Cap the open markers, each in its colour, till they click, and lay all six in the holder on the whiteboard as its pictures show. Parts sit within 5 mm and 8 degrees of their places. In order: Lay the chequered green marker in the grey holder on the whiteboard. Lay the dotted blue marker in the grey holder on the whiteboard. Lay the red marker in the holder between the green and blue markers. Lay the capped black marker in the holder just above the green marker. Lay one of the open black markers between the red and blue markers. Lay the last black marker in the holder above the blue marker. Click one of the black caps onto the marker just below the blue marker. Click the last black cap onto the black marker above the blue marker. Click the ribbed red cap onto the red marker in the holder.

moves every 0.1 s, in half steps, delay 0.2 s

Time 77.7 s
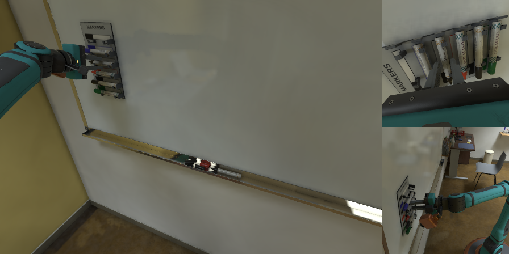C531 R411540435538523590492597479023

R571550429462500516500
R588562436459500517500
R596566436462500516500
R602568438467500513500
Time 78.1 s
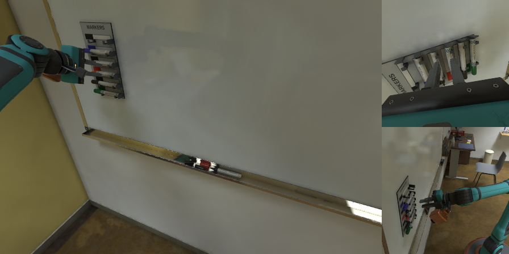C531 R417545422536538585485592464023

R605566441474502511528
R606566444479502508500
R608564446484502506500
R609564447489500503500
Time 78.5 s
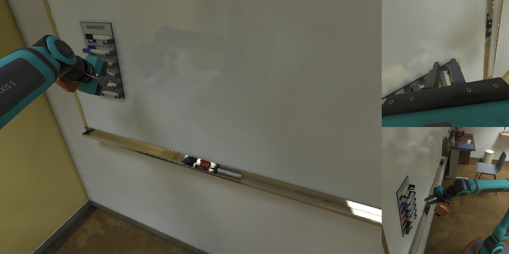C531 R434557411531558575478581446035

R609562449491500502500
R609564449
R610564451496502501500
R610564453496502501500
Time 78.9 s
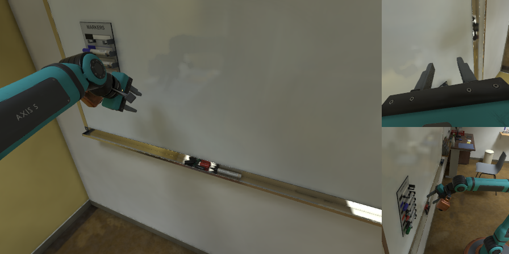C531 R451567403529564571476577441051

R611564455495502503500
R612566458493502502500
R612568460491502504500
R611568462489502503500
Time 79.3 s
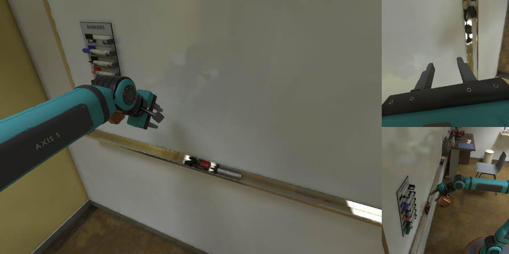C531 R473580394528567569474574438051

R611570464484502506500
R612572468481502507500
R610574472477500508500
R611576476474500509500
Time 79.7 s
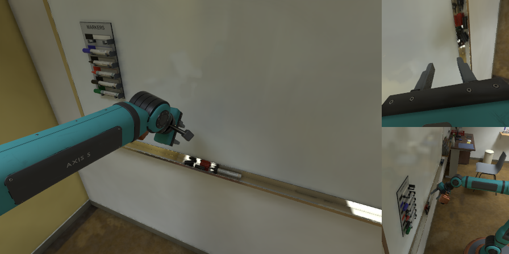C531 R493593387526572565472570434051

R609578478470500510500
R608580482467502513500
R603580484463502514500
R593572490465502513500
